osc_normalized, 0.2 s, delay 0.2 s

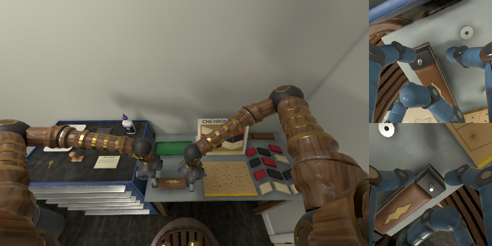R 397 -53 113, 0 0 -100, -100 0 0, 69, tips 0 -45 179, 42 0 179, 0 44 179, 26 0 114. L 425 156 131, 0 0 -100, 94 33 0, 70, tips 0 45 179, 42 0 179, 0 -45 179, 26 0 114. Base. Camera 116 -4 886, 68 -4 -73, -6 -100 0

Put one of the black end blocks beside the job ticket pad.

[-0.004, -0.001, -0.095, 0.000, 0.000, 0.000, 0.29, 0.000, 0.000, 0.000, 0.000, 0.000, 0.000, 0.000, 0.000, 0.000, 0.000, 0.000, 0.000, -0.013, 0.004, -0.143, -0.001, -0.005, -0.105, 0.28, 0.000, 0.000, 0.000, 0.000, 0.000, 0.000, 0.000, 0.000, 0.000, 0.000, 0.000, 0.000, 0.000, 0.000, 0.000]
